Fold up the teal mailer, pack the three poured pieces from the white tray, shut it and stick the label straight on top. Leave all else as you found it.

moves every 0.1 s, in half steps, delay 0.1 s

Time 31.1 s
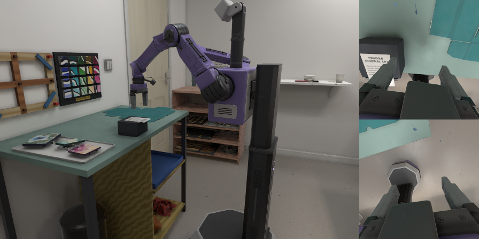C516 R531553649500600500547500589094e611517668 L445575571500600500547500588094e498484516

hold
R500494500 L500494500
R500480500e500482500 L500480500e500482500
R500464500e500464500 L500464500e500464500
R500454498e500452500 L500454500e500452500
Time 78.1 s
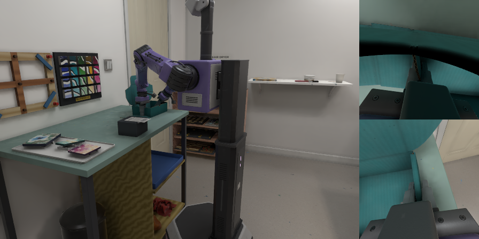C516 R457597681443576532545496589016e559523692 L439602633500600499549501587007e454505564

R496538501504502501503
hold
R495532503
R495526503505504505508
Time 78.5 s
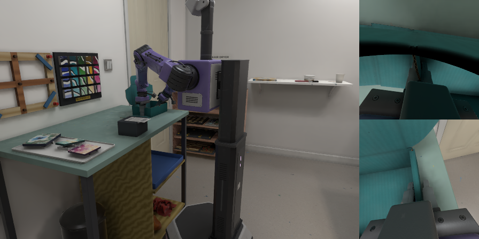C516 R458599680446578531544495589019e558523692 L439602633500600499549501587007e454505564

R495502503
R495480503
R495476503
R495482503505502505500
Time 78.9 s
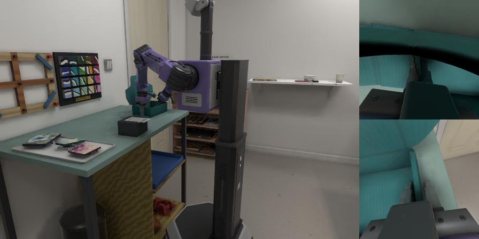C516 R458598680446578531545495589027e559522692 L439602633500600499549501587007e454504564

hold
hold
hold
hold
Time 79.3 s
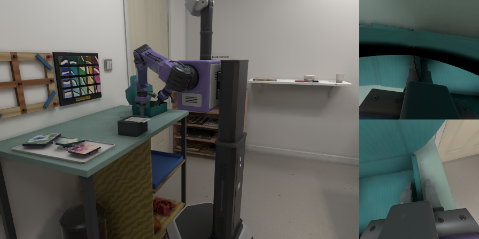C516 R457596681445577533546494589027e559522692 L439602633500600499549501587007e455504564

hold
hold
hold
R500502502
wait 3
R496508501505498497500
R494514501507498495473
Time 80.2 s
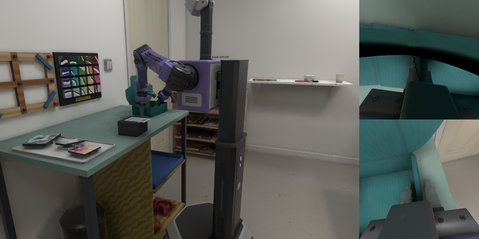C516 R458595681445576533546494589027e560522692 L439602633500600499549501587007e454504564

R494514499507498495500
hold
hold
hold
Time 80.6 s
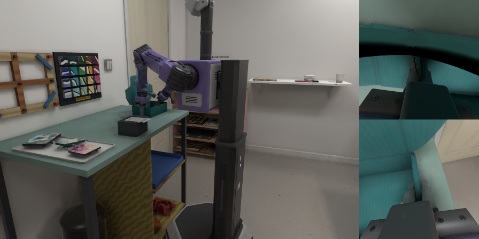C516 R457597681445576535544491589015e558522692 L439602633499600499549501587007e454504564

R498506500505500497500
hold
R498508500496500501500
R498510500488502506500
R498516500
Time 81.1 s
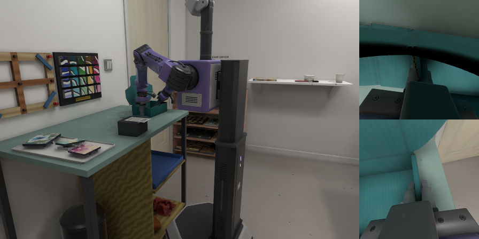C516 R457597681445576534544492589015e559522692 L439602633499600499549501587007e454504564

R500522502500502498500
R500532502505500497500
R500540502505500497509
R500544502
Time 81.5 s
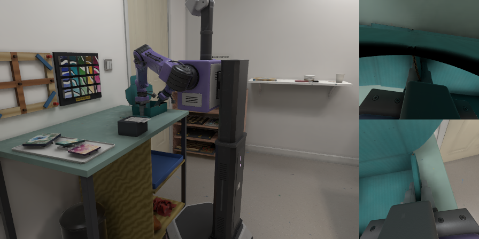C516 R457597680443576531544497590014e560523692 L439602633500600499549501587007e454504564

R500546502503502497510
R497536503502500498504
hold
hold
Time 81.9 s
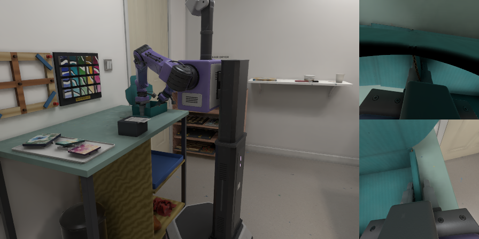C516 R458599680445578530544496590019e558523692 L439602633500600499549501587007e454505564

R495526505505502505508
R495502505
R495478505
R493472505
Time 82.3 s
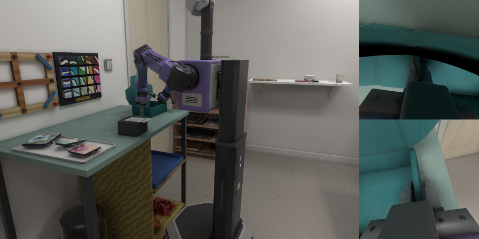C516 R458599680446579530543496590027e558522692 L439602633499600499549501587007e454504564

hold
hold
hold
hold
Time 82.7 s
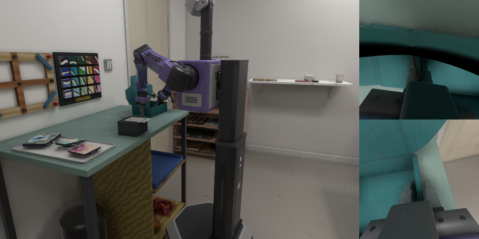C516 R457596680445577532544495590027e559522692 L439602633499600499549501587007e454504564

hold
hold
R497514503
R497522503500498500484 L500510502500500498529
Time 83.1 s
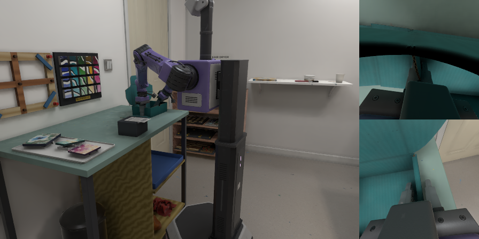C516 R457596680444577532544495589027e559522692 L439603633499600499549501587007e454504564

R497522503
hold
R498512500500500500500
R498512500500502500496 L503504505
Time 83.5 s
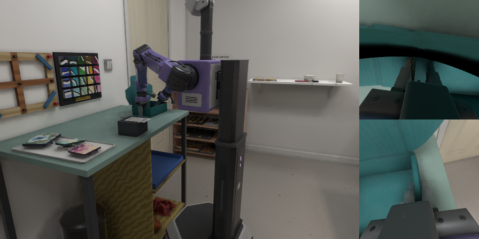C516 R457597681444576531544495590015e559522692 L439602633500600499549501587034e454504564

R498518500500502500505 L502466500500498498500
R498524500 L499422496500496500500
L489386485500492500500
R500520502503500497500 L486388472498492500500e504438454
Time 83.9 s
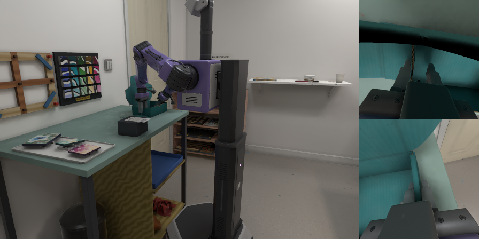C516 R457598681443576531544496590015e559523692 L439593632500600500548500588036e455500562

L469420446
L455458418498498498464
L445486397
L443502391
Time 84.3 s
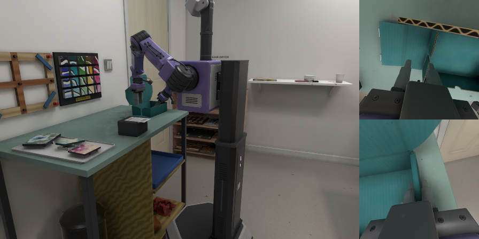C516 R457598681443576531544496590014e559523692 L433579621500600500545500589019e454489551

L443512391e472478416
L444522395e471488422
L453550409e470506442
L463572428e473518467
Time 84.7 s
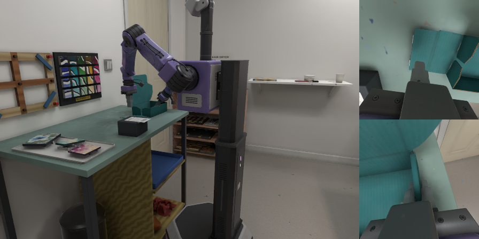C516 R457598681443576531544496590014e559523692 L423582600500600500545500589000e448484535

L479560458e480520487
L489530485
hold
L498502502
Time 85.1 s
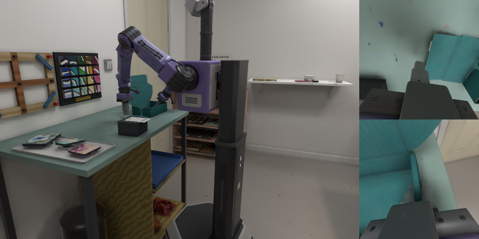C516 R457598681443576531544496590014e559523692 L420591593501600500545500589000e444487531

hold
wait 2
L495502503
L495502505
hold
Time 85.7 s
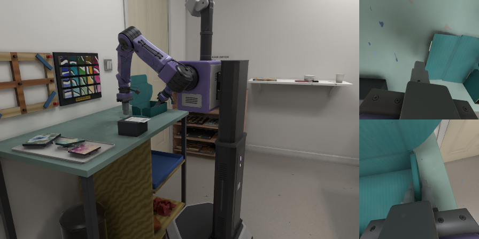C516 R457598681443576531544496590014e559523692 L420591593500600499545500589000e445487531

hold
hold
L495528505507500497500
L494552509513500495500
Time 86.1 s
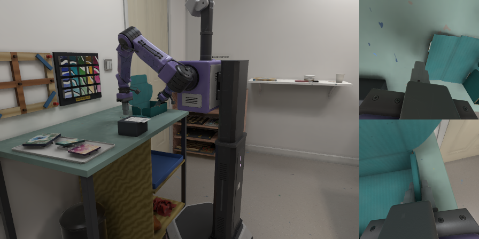C516 R457598681443576531544496590014e559523692 L419591593500600500545500589000e444487531

L494558507513500495500
L496542509511500496500
L501524515
L508508520505500497500
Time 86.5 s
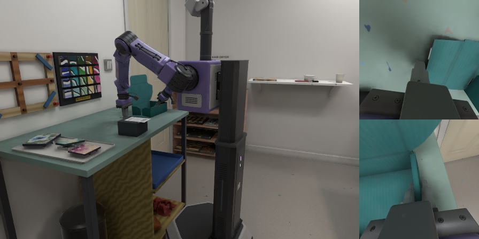C516 R457598681443576531544496590014e559523692 L419600595503600507545492589000e441492530

L507488522514500491500
L506472520528500486500
L510458527539500482500e472520414
L513450534541502481500e474526414
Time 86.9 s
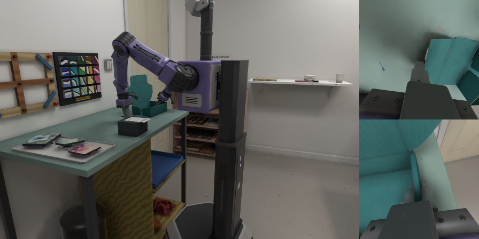C516 R457598681443576531544496590014e559523692 L420597598509598519544479588000e439493526

L517454541540502478500e476534425
L517468541537502480500
L516510538530500484500
L513546532519500490500
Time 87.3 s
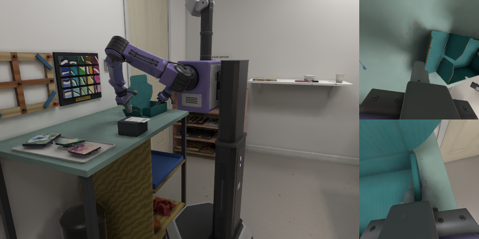C516 R457598681443576531544496590014e559523692 L424589604521588542540453579000e434499513

L513538532510500494500
L513502534506500499500
L513470544505494507500
L510460547503490515510
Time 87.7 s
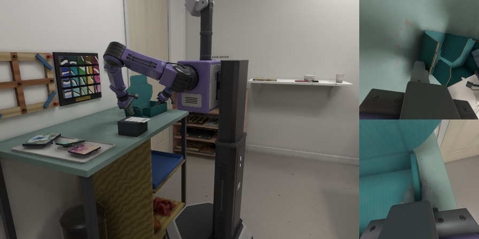C516 R457598681443576531544496590014e559523692 L426593609523585548539447575000e432504513

L506460544500488520500
L503464540500490520523
L507474543500492516500
L509484549504492511540
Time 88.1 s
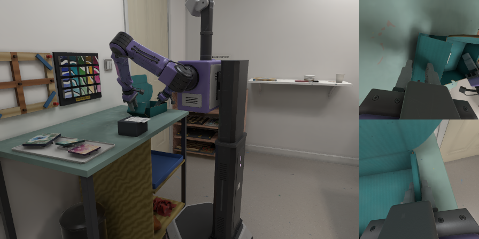C516 R457598681444576531544496590014e559523692 L428586617509586549540451578031e437494521

L515496559508492508540
L519502562511494507530
L515506544
hold
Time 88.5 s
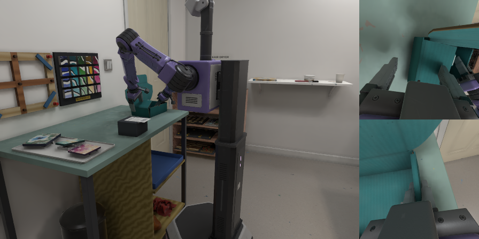C516 R457598681444576531544496590014e559523692 L432584627502584554539450577090e442489530

L499502506
hold
hold
L503508523490498508500
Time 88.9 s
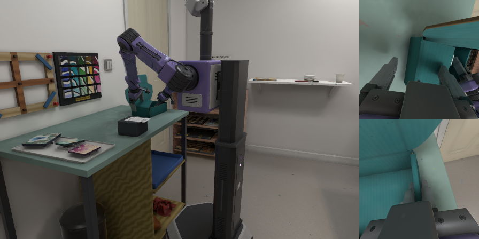C516 R457598681444576531544496590014e559523692 L432584628502584555539449577090e443489532

L508514545482494516489e555480584
L510522554481494522500e575480605
L508526545482494525489e581484596
L503526525484494527500
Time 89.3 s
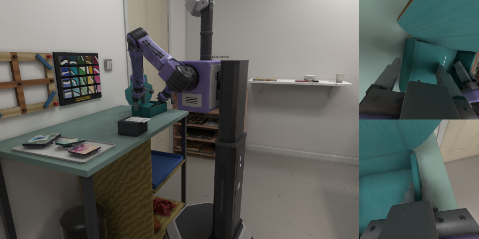C516 R457598681444577531544496590014e559523692 L434587635492588546542461582069e451486544

L497522514484494527500
L495516505489496520500e548498542
Le501506506
Le465512482
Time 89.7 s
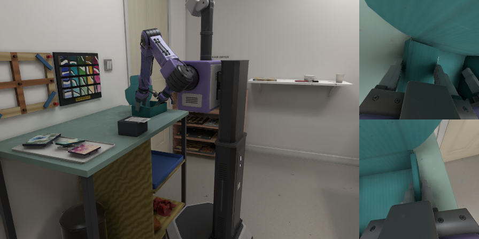C516 R457598681444577531544496590014e558523692 L435590638477590538544475586068e465484558

Le452518475
Le445524471
Le442530468
L496504501498498502492e448532474
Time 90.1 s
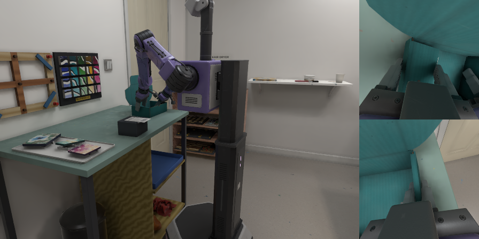C516 R457598681444577531544496590014e559523692 L434590637477589538544475586068e458487553

L494510499495496513500e493512505
L495518497492496525488
L493524494489496532500
L497526497489498530497e556496550
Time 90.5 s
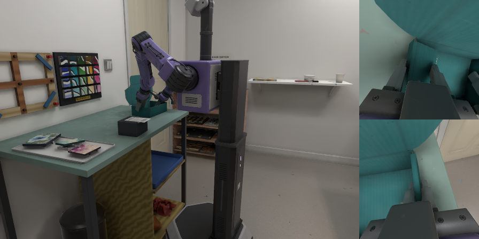C516 R457598681444577531544496590014e559523692 L434591636466588534544483588051e455489553

L495520497493498521500e506514518
Le456530486
Le429542468
L496506499e424552462
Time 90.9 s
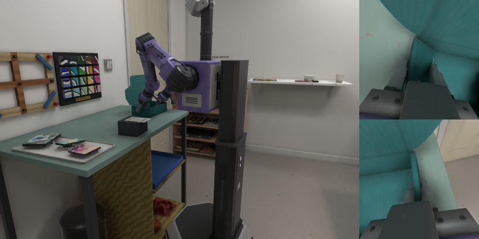C516 R457598681444577531544496590014e559523692 L433594636455584531545491589049e458491558

L496510499497500505492e449546480
L493520494492500519500e491528512
L494524492488500528490e524512538
L491522486481500531492
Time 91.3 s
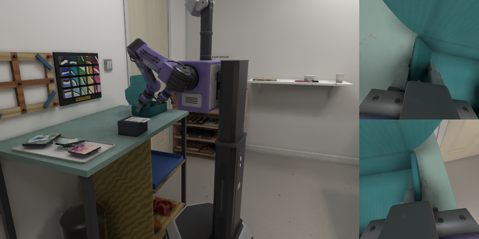C516 R457598681444577531544496590014e559523692 L432595634449581528545497589035e449498554

L492518488483500523490
L490512488489500512493
L492508488495500505490
L492508490493498505490
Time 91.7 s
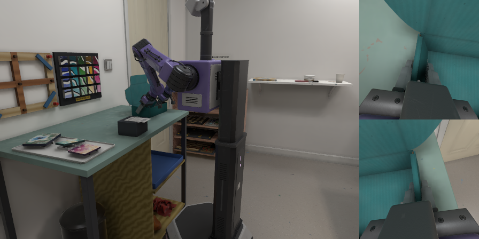C516 R457598681444577531544496590014e559523692 L432596633440576524545508589031e454498559

L492510492496498501490
L491512494505498495490
L493516496508498494490
L493522496500498498490
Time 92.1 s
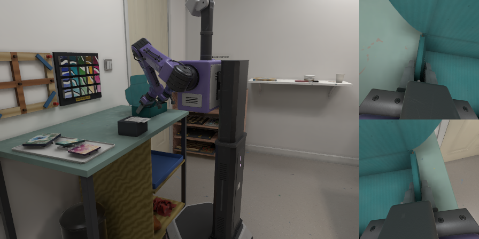C516 R457598681444577531544496590014e559523692 L432596632441576528546503589020e453497558

L493530496491498502490
L494538499491498502491
L494546499492498500493
L494550499492498500493
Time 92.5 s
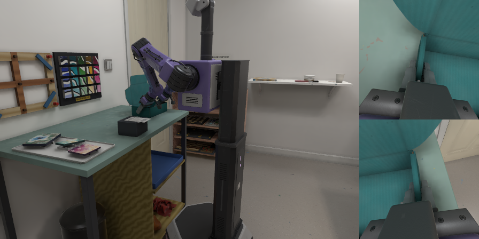C516 R457598681444577531544496590014e558523692 L432597632441575529545502589018e453497558

L494546499492498500510
hold
R495506505498500500500 L494502507500500500500
hold
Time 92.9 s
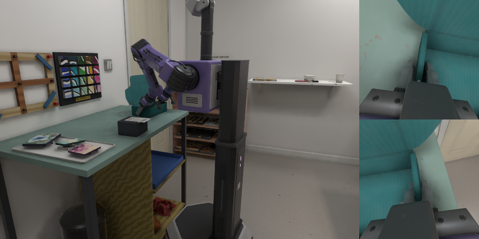C516 R457598681444577531544496590014e558523692 L432599631443578527546503589028e452498558

hold
R497506503
hold
L498504502502498502490
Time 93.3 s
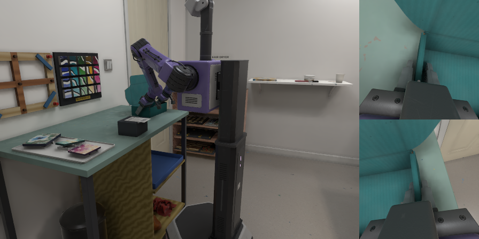C516 R456598681444577530544497590014e559523692 L431598632443577528546502589028e453497557

hold
L498506502500500502500
L498506502497500503509
R497510503504500499500 L498504502488500510500
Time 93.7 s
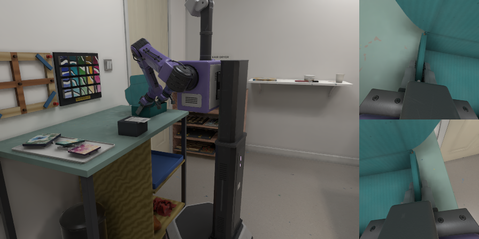C516 R456598681444577530544497590014e559523692 L431598632442576528545502589023e453497558

R497514503508502500500 L496500499474498517473e520516531
R497516503 L498500500474498517500
hold
hold
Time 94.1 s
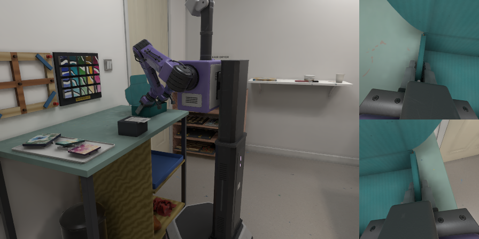C516 R456598681444577531544496590015e558522692 L431597631437575520545514588017e455498560

hold
L501504506500498502500
L501504506506498499500e497502497
L501504506511498496500
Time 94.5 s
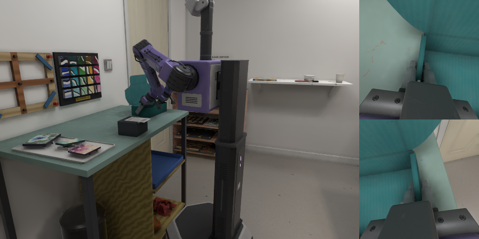C516 R456598681444577531544495590015e558523692 L431597631437575521545512589016e455499560

L501504506513498495500
L499506504511500496500
L499506504505500497500
L500512502498500502500
